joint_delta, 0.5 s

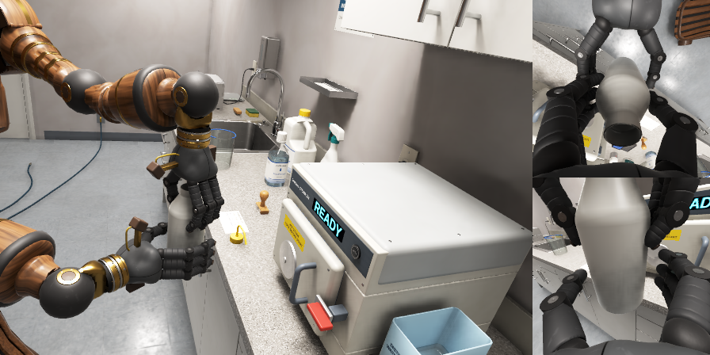R joints 51 -10 28 87 -67 -11, 748 109 184, 24 97 -2, 97 -24 0, 104, tips 0 -61 145, 23 60 146, 0 60 147, -23 59 147. L joints 73 -11 34 -3 -108 -4, 747 111 247, 0 0 -100, -97 24 0, 64, tips 0 43 144, 23 -32 147, 0 -39 147, -23 -31 147. Torso joints 874. Camera 1108 -409 626, -34 85 -41, 89 43 14

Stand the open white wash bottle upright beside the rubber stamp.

R497501505500501502501t500499500i500500500m500500499r500500500 L494614518534490484485t500466492i500519496m500521497r500519495
